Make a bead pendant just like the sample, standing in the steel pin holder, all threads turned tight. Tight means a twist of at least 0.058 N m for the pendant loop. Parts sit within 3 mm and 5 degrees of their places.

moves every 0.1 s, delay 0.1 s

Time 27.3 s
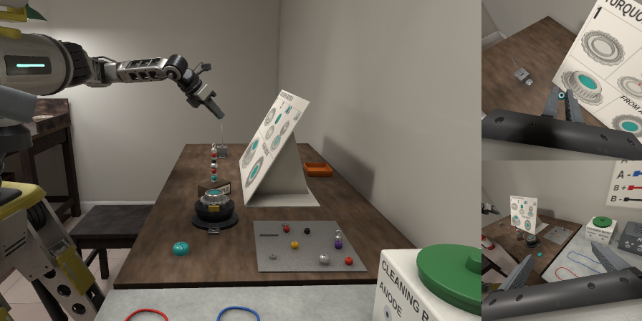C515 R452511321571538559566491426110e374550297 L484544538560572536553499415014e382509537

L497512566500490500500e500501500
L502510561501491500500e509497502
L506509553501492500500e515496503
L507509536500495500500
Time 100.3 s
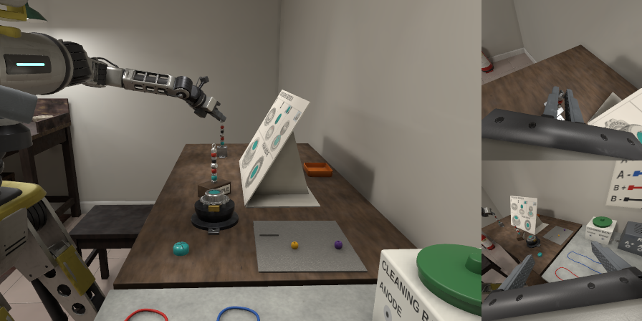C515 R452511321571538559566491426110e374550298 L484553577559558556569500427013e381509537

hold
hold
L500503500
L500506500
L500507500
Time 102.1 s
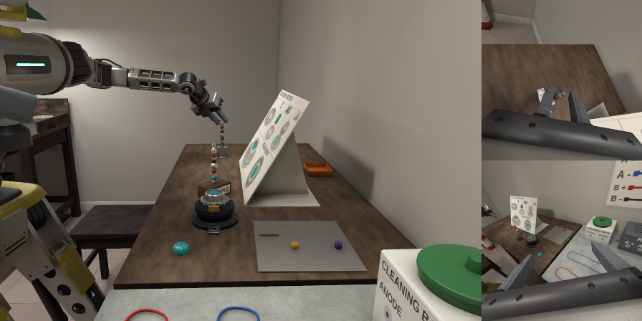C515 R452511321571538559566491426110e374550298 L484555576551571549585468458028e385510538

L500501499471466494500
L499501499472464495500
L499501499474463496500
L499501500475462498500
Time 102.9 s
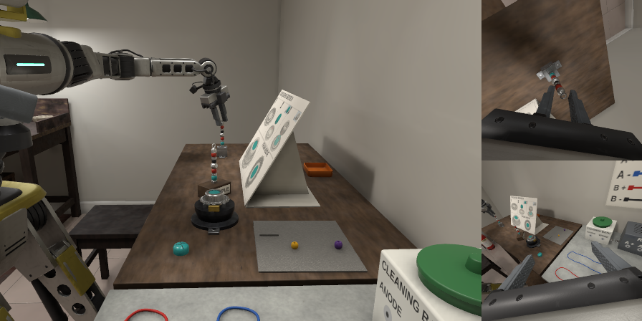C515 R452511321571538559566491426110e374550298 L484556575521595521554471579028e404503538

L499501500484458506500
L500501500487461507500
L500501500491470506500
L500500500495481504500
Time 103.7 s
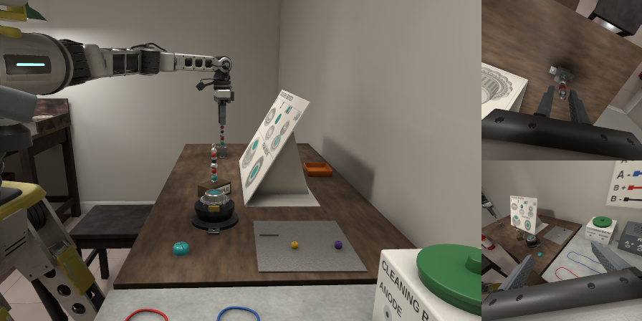C515 R452511321571538559566491426110e374550298 L483557575500600500479500598028e425499532

hold
hold
hold
L500500500500512499482
L500500500500526499500
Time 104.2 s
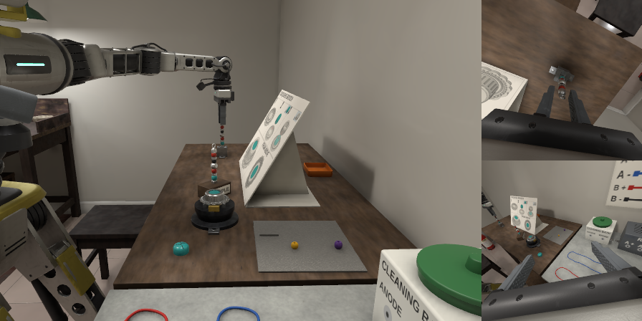C515 R452511321571538559566491426110e374550298 L483557575500600500478500598028e426499532

L500500500500540500500
L500500500500550500495e501496498
L500500500500555500500
L500500500500556500500
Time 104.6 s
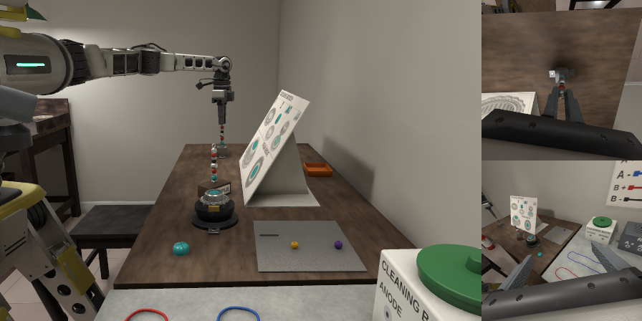C515 R452511321571538559566491426110e374550297 L483557575500600500533500595013e425498532

L500500500500556500500
L500500500501556500500
L500500500501556500500
L500500500500556500500
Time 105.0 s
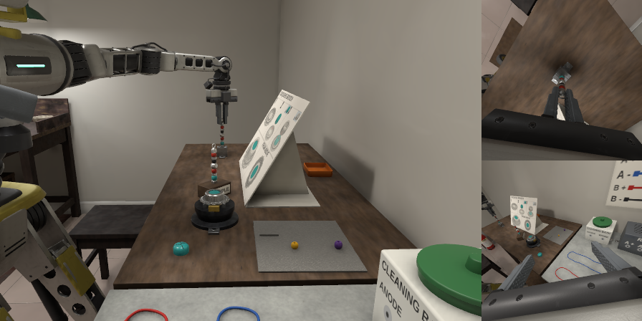C515 R452511321571538559566491426110e374550297 L483557575500600500592500539013e425498532

L500500500500557500500
L500500500500557500500
L500500500500556500500
L500500500500556500500
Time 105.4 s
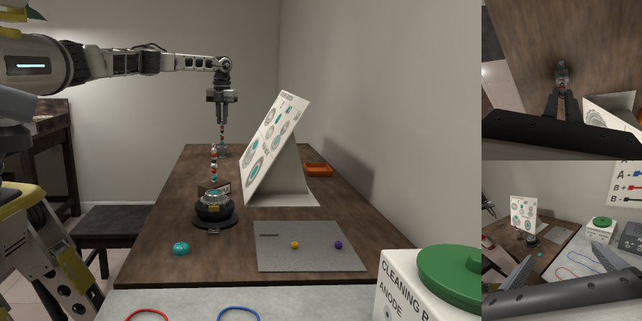C515 R452511321571538559566491426110e374550297 L483557575500600500591500458013e425499532

L500500500500556500500
L500500500500556500500
L500500500500556500500
L501500500499557500500
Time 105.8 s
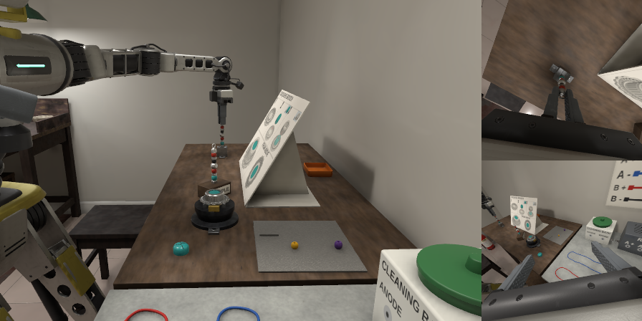C515 R452511321571538559566491426110e374550297 L483557575499600500530501404013e425499532

L501500500499557500500e501498498
L500500500500556499500
L500500500500556499500
L500500500500556500500
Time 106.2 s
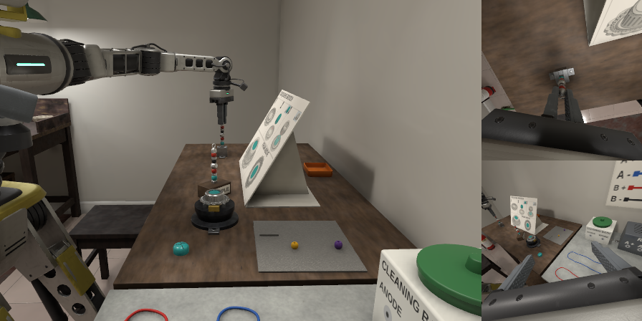C515 R452511321571538559566491426110e374550298 L483557575500600500449500414013e425499533

L501500500500556500500
L500500500500556500500
L500500500500557500500
L500500500500555500500
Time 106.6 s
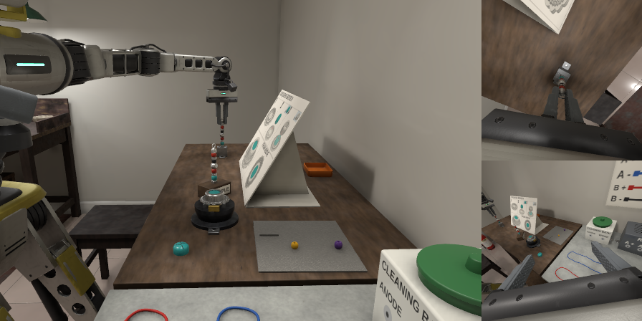C515 R452511321571538559566491426110e374550298 L483557575500600500402500480013e425500533

L500500500500545500500
L500500500500530500510
L500500500500506500508
L500500500500482500500e502497499
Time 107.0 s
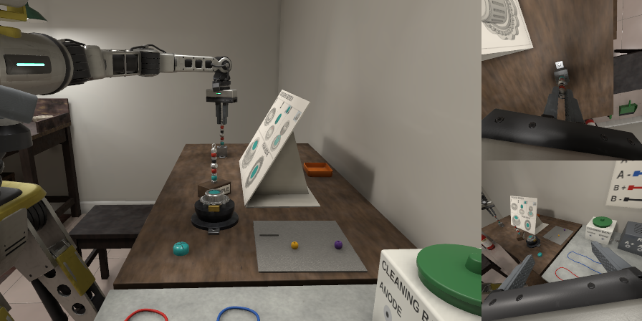C515 R452511321571538559566491426110e374550298 L483557575500600500410500544019e425500533

L501500500500462500500
L501500500500449500500
L500501500500444500500
L499500501500444500500
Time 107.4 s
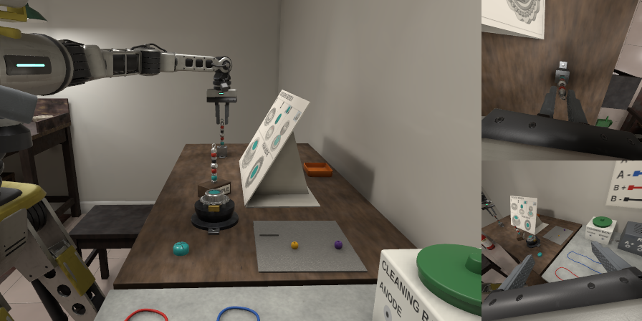C515 R452511321571538559566491426110e374550297 L483557575500600500400500498021e426499532

L499500501500444500500
L500500500500444500500
L501500499500444500500
L500500500500444500500
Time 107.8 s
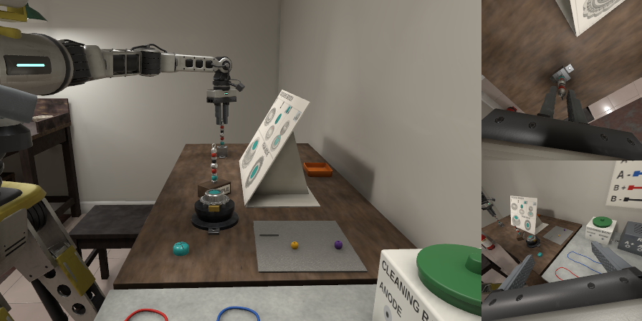C515 R452511321571538559566491426110e374550297 L483557575500600500435500424021e426500532

Re500501500 L500500500500443500500e499496500
L500500500500443500500
L501499500501444500500
L500500500500444500500
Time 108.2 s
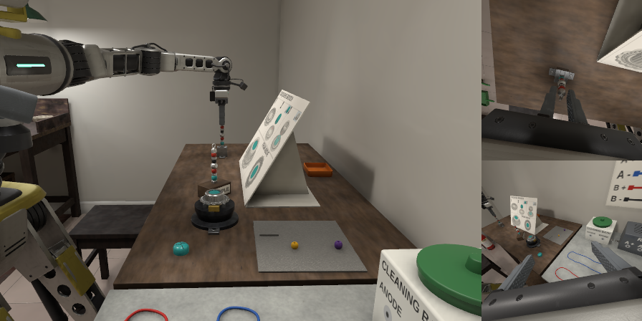C515 R452511321571538559566491426110e374550297 L483557575500600500513500401021e426499532

L500501500500444500500
L499500500500444500500
L500500500500444500500
L500500500500444500500
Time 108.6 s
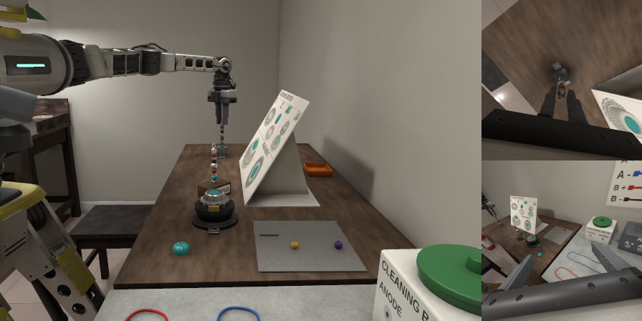C515 R452511321571538559566491426110e374550297 L483557575500600500582500443021e426499532

L500500500500444500500
L500500500500443500500
L500500500500443500500
L500500500500444500500
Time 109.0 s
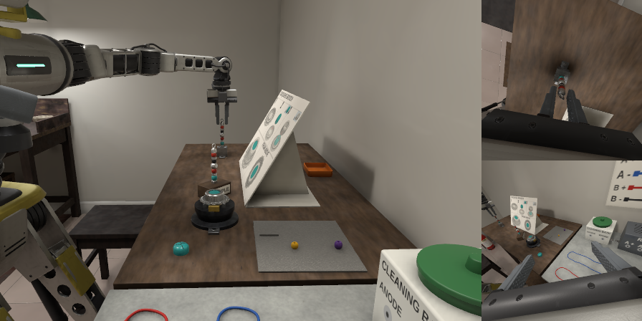C515 R452511321571538559566491426110e374550297 L483557575500600500597500523021e425499532

L500500500500444500500e500496499
L500500500500444500500
L500499500500444500500
L500500500500446500500
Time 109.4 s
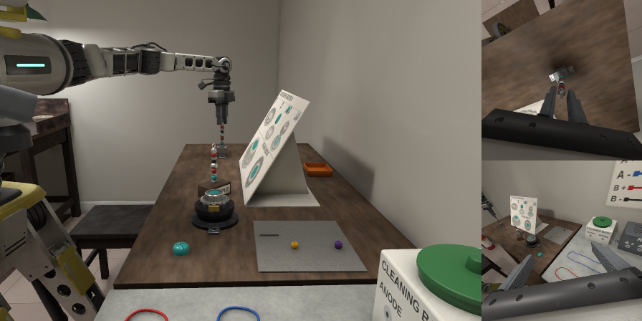C515 R452511321571538559566491426110e374550297 L483557575500600500548500588021e425498532

L500501500500455500500
L500500500500467500500
L500500500500482500500
hold
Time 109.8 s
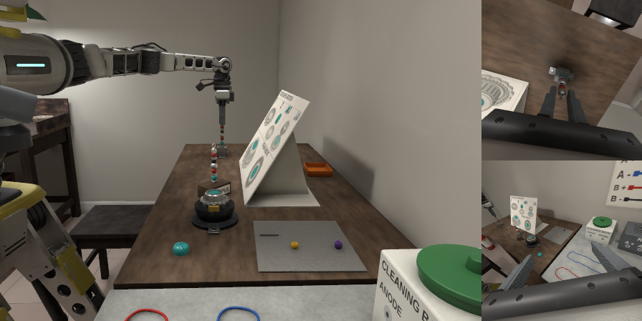C515 R452511321571538559566491426110e374550297 L483557575500600500484500599021e425498532

hold
hold
L500500500500512500489
L500500500500525500500
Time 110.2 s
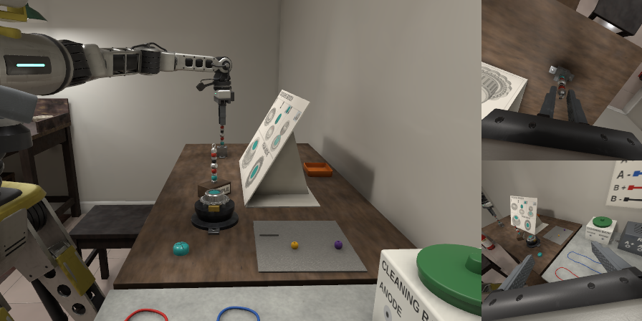C515 R452511321571538559566491426110e374550297 L483557575500600500479500598021e425498532

L499500500500540500500
L499500500500550500495
L500500500500555500500
L500500500500556500500
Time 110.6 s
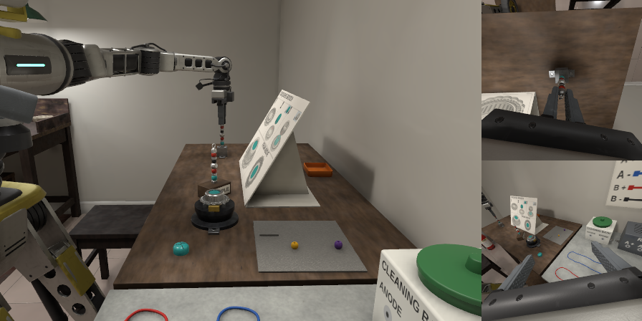C515 R452511321571538559566491426110e374550297 L483557575500600500532500595014e425499533

L500500500500556500500
L500500500500556500500
L500500500500557500500e502498499
L500500500500557500500
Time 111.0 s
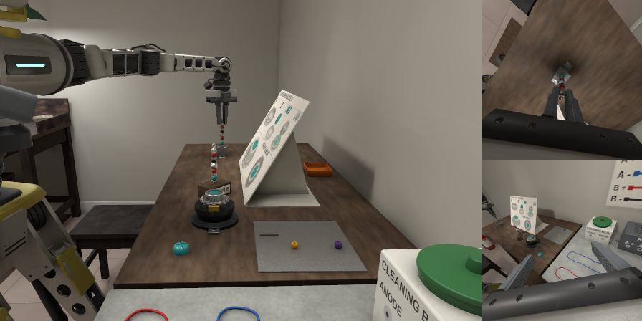C515 R452511321571538559566491426110e374550297 L483557575500600500592500540014e425499532

L500500500500556500500
L500500500501556500500
L500500500501556500500
L500500500500556500500
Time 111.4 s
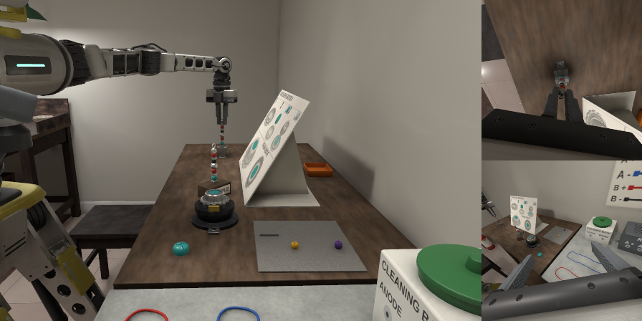C515 R452511321571538559566491426110e374550297 L483557575500600500591500458014e425499532

L500500500500556500500
L500500500500557500500
L500500500500557500500
L500500500500556500500
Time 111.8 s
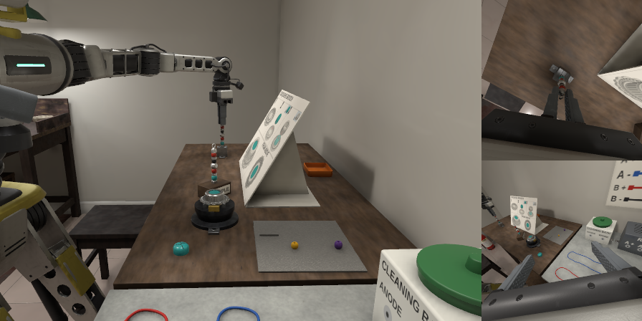C515 R452511321571538559566491426110e374550297 L483557575500600500529500404013e425499533

L500500500500556500500e502498500
L500500500500556500500
L501500500500556500500
L500500500500556500500
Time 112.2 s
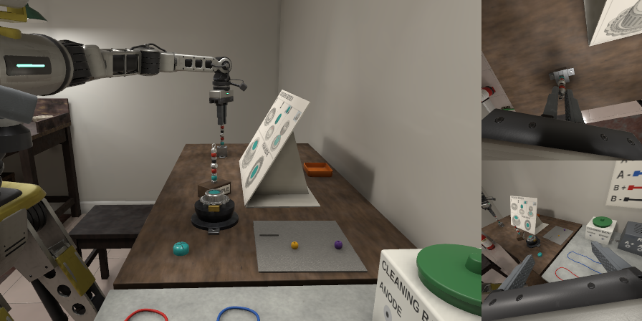C515 R452511321571538559566491426110e374550297 L483557575500600500449500414013e425499533

L500500500500557500500
L500500500500557500500
L500500500500556500500
L500500500500554500500
